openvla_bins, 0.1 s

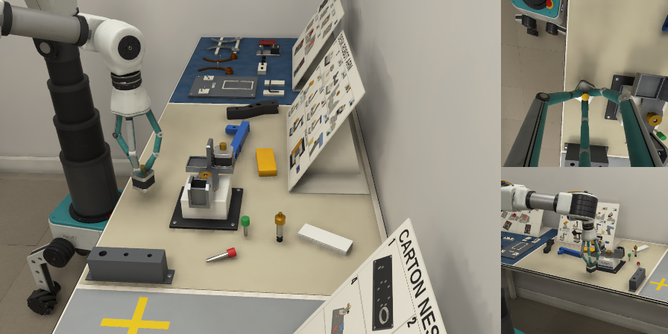R -251 0 1104, 1 84 55, 89 25 -39, 11, tips 0 -10 200, 11 7 201, -10 7 201. Base. Camera 686, -1 -84 -55

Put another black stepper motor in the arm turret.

139 120 124 129 124 123 0 128 128 128 128 128 128 128 128 128 128 128 128
